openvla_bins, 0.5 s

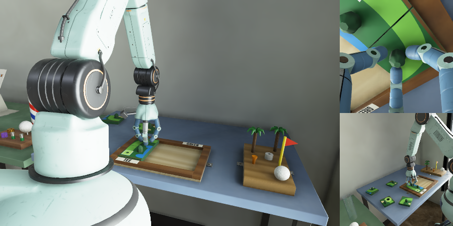R -92 105 908, -3 96 28, 0 -28 96, 27, tips 0 -22 146, 20 11 146, -18 10 146. Base. Camera 410, 4 -96 -29

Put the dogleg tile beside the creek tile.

129 91 140 128 128 128 80 128 129 128 126 127 128 128 127 128 128 128 128
